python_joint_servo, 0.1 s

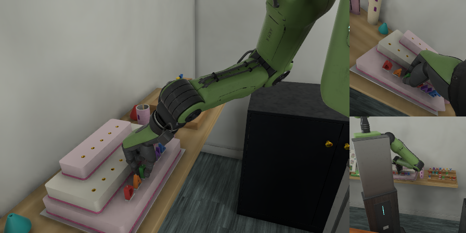R joints -31 40 133 -77 66, 315 -329 71, 0 1 -100, 79 -61 0, 0, tips 15 36 124, 16 57 126, 7 44 65, -10 42 57. Torso joints 769. Base. Camera 349 153 478, -22 -85 -48, -96 27 -4
arm.servo_j([-0.548, 0.698, 2.315, -1.344, 1.161])
arm.gripper.move(0.000)
arm.move_thumb(0.015, 0.036, 0.124)
arm.move_index(0.016, 0.057, 0.126)
arm.move_middle(0.007, 0.044, 0.065)
arm.move_ring(-0.010, 0.042, 0.057)
torso.move(0.769)
base.move(0.000, 0.000, 0.000)

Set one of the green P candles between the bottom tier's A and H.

arm.servo_j([-0.549, 0.698, 2.315, -1.345, 1.160])
arm.gripper.move(0.002)
arm.move_thumb(0.015, 0.034, 0.124)
arm.move_index(0.016, 0.059, 0.126)
arm.move_middle(0.006, 0.044, 0.064)
arm.move_ring(-0.010, 0.041, 0.058)
